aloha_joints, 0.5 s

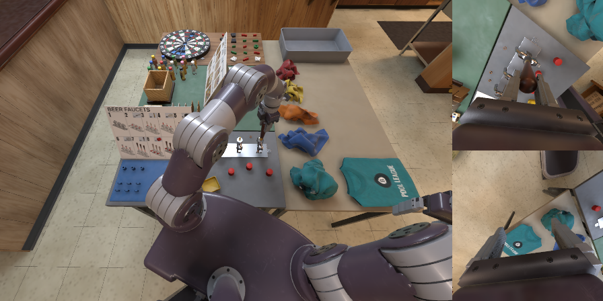R joints 43 25 -6 120 0 41 -43, 323 -434 359, 0 0 -100, 0 100 0, 94. L joints -12 46 23 64 0 47 148, 553 85 237, 1 -1 -100, -69 -73 0, 33. Torso joints 918. Base. Head 25 60. Camera 4 26 921, 45 21 -87, 42 -91 0
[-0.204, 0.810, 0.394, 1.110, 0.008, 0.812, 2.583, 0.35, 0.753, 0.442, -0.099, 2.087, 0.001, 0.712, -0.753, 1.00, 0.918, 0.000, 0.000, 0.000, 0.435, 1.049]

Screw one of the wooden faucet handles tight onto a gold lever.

[-0.205, 0.814, 0.393, 1.108, 0.005, 0.813, 1.943, 0.29, 0.753, 0.442, -0.099, 2.086, 0.001, 0.712, -0.753, 1.00, 0.918, 0.000, 0.000, 0.000, 0.435, 1.048]
